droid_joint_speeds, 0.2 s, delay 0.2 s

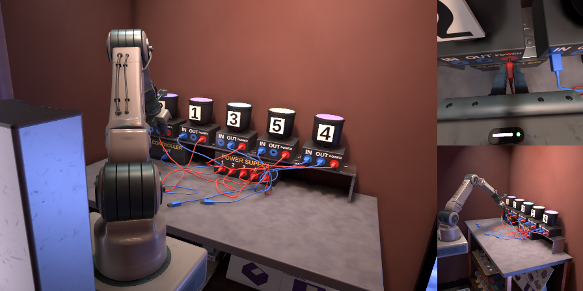R joints -39 42 -8 80 -29 32 57, 682 333 147, 58 -2 -81, -2 -100 1, 12. Torso joints 511. Base. Camera -385 -375 502, 88 37 -30, 41 -91 6

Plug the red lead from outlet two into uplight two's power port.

[0.03, 0.03, 0.02, -0.05, 0.01, 0.02, -0.03, 1.00, 0.000, 0.000, 0.000, 0.00]
